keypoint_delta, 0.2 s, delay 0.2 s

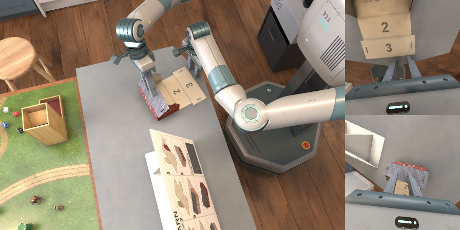R -86 986 493, 20 92 -35, -47 40 79, 33. L 84 1085 629, 0 100 0, -54 0 84, 34. Base. Camera 1937, -1 93 37, 100 1 0

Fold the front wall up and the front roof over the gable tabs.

R500507500504497497500501504 L494498494496499506501501499 B500500500
